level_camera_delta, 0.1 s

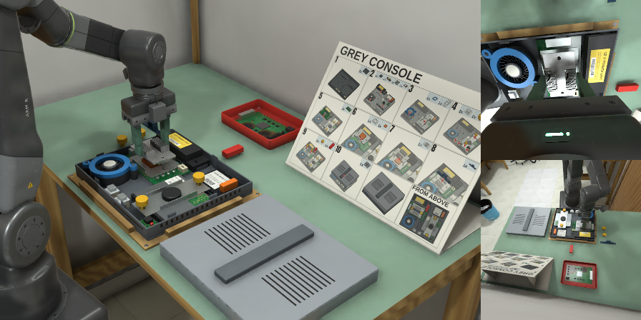R -195 676 1185, 0 100 0, 78 0 63, 57. Base. Camera 734, 0 52 86, 100 0 0

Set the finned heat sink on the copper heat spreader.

R500504501500500500490 B500500500
